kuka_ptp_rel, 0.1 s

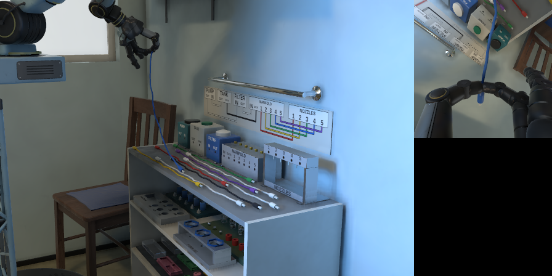R joints 50 51 88 146 58 -68 172, 606 123 424, 76 0 -65, -35 84 -42, 0, tips 0 -11 157, 30 95 177, 0 6 159, -30 94 176. Torso joints 646. Camera -276 -1701 491, 52 83 -21, 85 -53 0

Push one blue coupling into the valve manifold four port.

PTP_REL {A1 0.09, A2 3.08, A3 2.34, A4 -0.03, A5 -0.24, A6 -3.82, A7 -0.47}
SET_torso({t1 -2.1})
